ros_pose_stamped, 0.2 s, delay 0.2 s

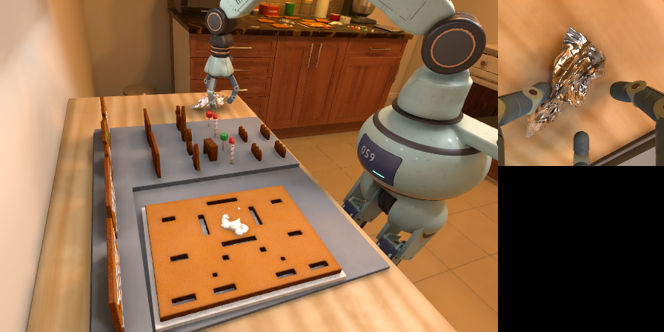R 390 -460 39, 0 -1 -100, -34 94 -1, 66, tips 0 -40 147, 36 21 147, -35 21 147. Base. Camera 706 514 447, -36 -75 -55, -92 37 10
pose: {position: {x: 0.3899, y: -0.4596, z: 0.0394}, orientation: {x: 0.170, y: -0.985, z: 0.006, w: 0.000}}
gripper: {position: 0.0657}
thumb: {thumb_x: 0.0000, thumb_y: -0.0405, thumb_z: 0.1466}
index: {index_x: 0.0356, index_y: 0.0207, index_z: 0.1467}
middle: {middle_x: -0.0352, middle_y: 0.0209, middle_z: 0.1471}
base: {forward: 0.0000, left: 0.0000, turn_left: 0.000}

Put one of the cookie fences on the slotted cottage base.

pose: {position: {x: 0.3900, y: -0.4597, z: 0.0658}, orientation: {x: 0.170, y: -0.985, z: 0.005, w: 0.000}}
thumb: {thumb_x: 0.0000, thumb_y: -0.0408, thumb_z: 0.1463}
index: {index_x: 0.0363, index_y: 0.0206, index_z: 0.1462}
middle: {middle_x: -0.0357, middle_y: 0.0209, middle_z: 0.1469}
base: {forward: -0.0001, left: 0.0000, turn_left: 0.000}
